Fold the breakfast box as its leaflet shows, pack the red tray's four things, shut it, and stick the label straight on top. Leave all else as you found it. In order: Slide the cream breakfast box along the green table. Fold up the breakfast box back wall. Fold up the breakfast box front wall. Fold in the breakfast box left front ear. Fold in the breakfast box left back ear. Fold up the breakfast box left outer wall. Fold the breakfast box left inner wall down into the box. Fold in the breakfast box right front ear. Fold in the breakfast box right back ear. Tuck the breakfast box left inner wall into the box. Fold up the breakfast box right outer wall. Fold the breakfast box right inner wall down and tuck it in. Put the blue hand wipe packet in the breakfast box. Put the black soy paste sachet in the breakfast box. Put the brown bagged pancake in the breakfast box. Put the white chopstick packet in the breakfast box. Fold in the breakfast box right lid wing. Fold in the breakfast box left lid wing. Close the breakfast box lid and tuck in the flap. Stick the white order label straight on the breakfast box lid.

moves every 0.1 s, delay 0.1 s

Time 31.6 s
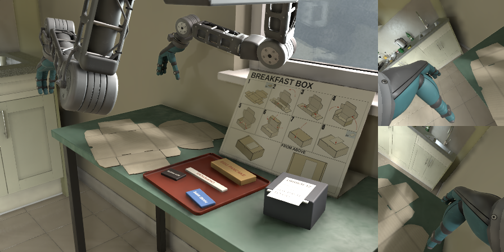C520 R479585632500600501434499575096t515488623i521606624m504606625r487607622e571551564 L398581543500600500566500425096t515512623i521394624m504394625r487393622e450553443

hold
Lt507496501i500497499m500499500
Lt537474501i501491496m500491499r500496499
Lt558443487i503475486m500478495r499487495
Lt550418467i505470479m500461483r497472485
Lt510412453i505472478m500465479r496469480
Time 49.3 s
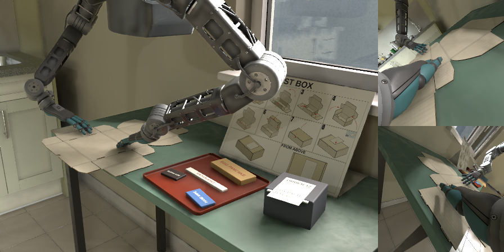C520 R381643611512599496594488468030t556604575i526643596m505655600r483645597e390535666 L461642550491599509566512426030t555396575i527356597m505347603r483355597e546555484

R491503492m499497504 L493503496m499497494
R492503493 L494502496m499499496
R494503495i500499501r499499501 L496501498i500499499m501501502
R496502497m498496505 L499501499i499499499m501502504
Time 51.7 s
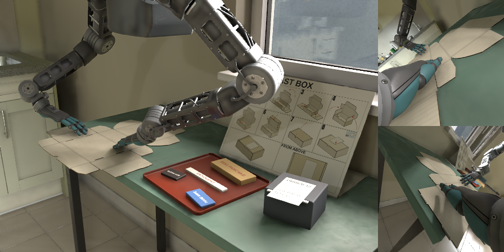C520 R378642608513599495594486468029t556604575i527643597m503653602r482644598e408554659 L459643548492599509565512425031t555396575i527355595m505346599r482354597e544557483

R495487488501499500500m499492508 L511486497501498501500m500502503
R492489475500496499500m500497503 L525490494502498502500m499501503
R489495461499494497500m502506495 L540497491503497503500m500501503
R487500452499493496500m502509492 L548502489504495504500m500500501
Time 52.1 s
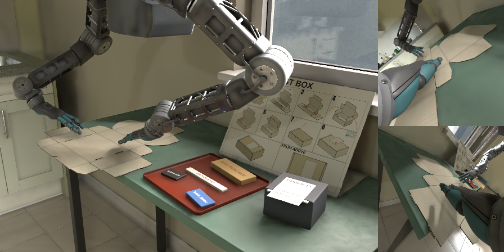C520 R375638600514599496595485472025t556604575i527643597m502644611r482645597e405555657 L466638547490599511567515427030t555396575i527355595m505348602r482354597e549551480

R485502449499493496500m502507493 L551505488504495505500m500499499
R484502449499493496500m501503496 L551506490505495505500
R484502449499493496500m501502497e472513451 L549507490505495505500
R485503450499492496500m500503496e470507451 L540508492504496504500
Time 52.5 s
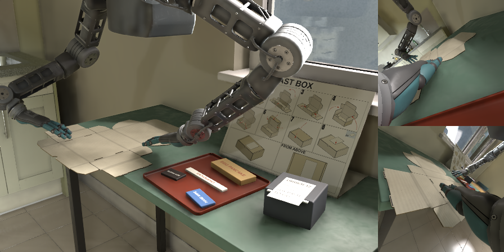C520 R369638578521598496596478482028t556604575i527643597m504651606r482645597e395564639 L488640542482597517571525434030t555396575i526355595m505347602r482354597e556538471

R485504453499493496500m500503496 L526509496503498503500
R488508462500494497500 L512508499502499502500
R492513475500496498500 L504504500
R497518488
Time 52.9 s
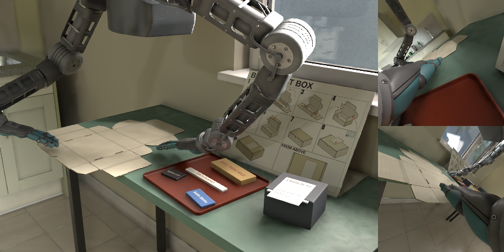C520 R364641560527596498596473492028t556604575i527643597m504651606r482645597e384567618 L498643540477595520572530438030t555396575i527355595m505347602r482354597e556535467

R500519497
R501518500 L499501501
R501517501m500502497
R502514501m500502497 L496501504
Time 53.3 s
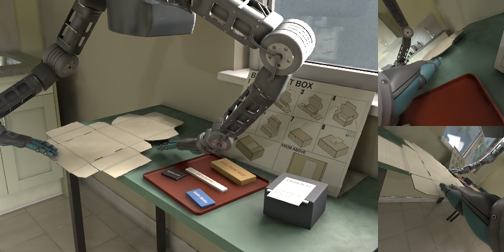C520 R363649558528596499596472493028t556604575i527643597m504651605r482645597e382567609 L498643541477595520572530438030t555396575i527355595m505347602r482354597e555535467

R501510501m500502496 L490502511
R500506502m500503496 L482503519
R500502501m499503495 L477503524
Rm500502495 L474503527
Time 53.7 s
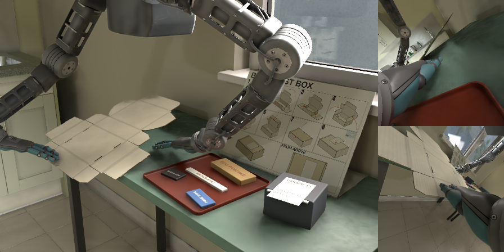C520 R364652558528596498596472493029t556604575i527643597m504652604r482645597e382567606 L492644546477595520572530438030t555396575i527355595m505347602r482354597e555539471

Rm500502495 L474503529501500501500
R500497500i500499501m500501496 L475502530
R500492500m500500499 L476501528
R502486502m500500502 L480501522
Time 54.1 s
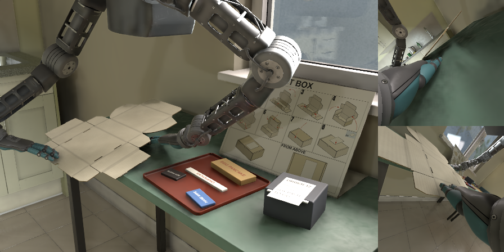C520 R364651558528596498596472493030t556604575i527643596m504654599r482645597e382567607 L481645559476595520572531438031t555396575i527355595m505347602r482354597e553546482

R504482504i500500501m500500502 L488501514r500501500
R510479508m500499502 L495500507m500500501r500499498
R517478514500500499500i500501500e506496536 L498499502
R525480521500499498500e507493542 Lr500499499
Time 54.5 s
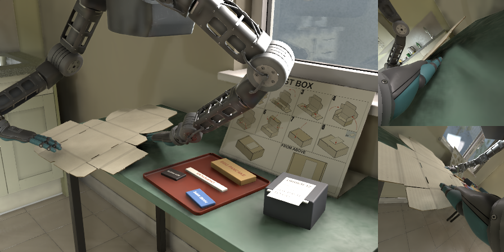C520 R367643561527596498596473493029t556604575i527643597m504654601r482645597e385567615 L477646564476595520572531438031t555396575i527355595m504346602r483357600e552550489

R530483525e512493541 Lm500500499r500499497
R535488527499498498500 Lm500499498r499497496
R539494529499497498500 Lm500501500r500498497
R535502527500497498500 Lm500499500
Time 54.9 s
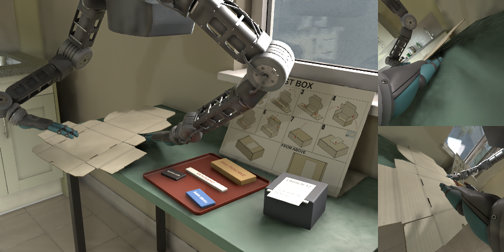C520 R380637572529596499596471496030t556604575i527644597m504653602r482645597e390564633 L476645564476595520572531438031t555396575i526355595m504346602r483357600e552550489

R527511521500498498500 Lr500497496
R516519512 Lr499497496
R507522506 Lm500501500r499498497
R501521502 L500500500m500500499r499498497
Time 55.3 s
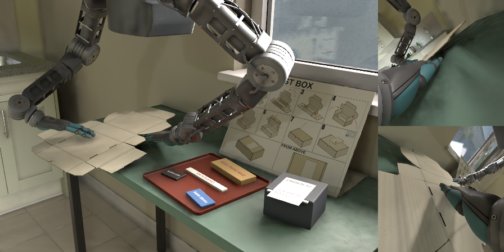C520 R391643580531595499595469498030t556604575i527644597m504654601r482645597e396563641 L476645564476595520572531438031t555396575i526355595m504346602r482357600e552550489

R498518500i500499501m500499501 Lm500500499r500499499
R498514500i500499501m500499502r500501499 Lm500499499r500498497
R498511500i500497503m500498502r500501499 Lr500497496
R498508500i500495505m500497504r500499501
